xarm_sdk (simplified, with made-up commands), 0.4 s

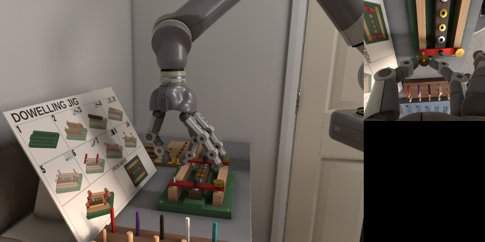R 615 -23 991, -3 2 -100, -88 48 4, 22, tips 0 -24 175, 30 111 167, 0 21 178, -30 110 167. Base. Camera 743 673 1243, -20 -95 -23, -98 20 2
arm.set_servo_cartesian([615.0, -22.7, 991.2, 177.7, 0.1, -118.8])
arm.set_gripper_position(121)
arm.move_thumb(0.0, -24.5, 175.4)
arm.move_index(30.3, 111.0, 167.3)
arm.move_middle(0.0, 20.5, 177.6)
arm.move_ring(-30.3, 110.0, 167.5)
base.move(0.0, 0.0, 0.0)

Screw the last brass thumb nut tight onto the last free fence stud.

arm.set_servo_cartesian([617.5, -19.2, 985.1, 178.3, 0.0, -114.8])
arm.set_gripper_position(39)
arm.move_thumb(0.0, -21.8, 174.6)
arm.move_middle(0.0, 16.7, 176.6)
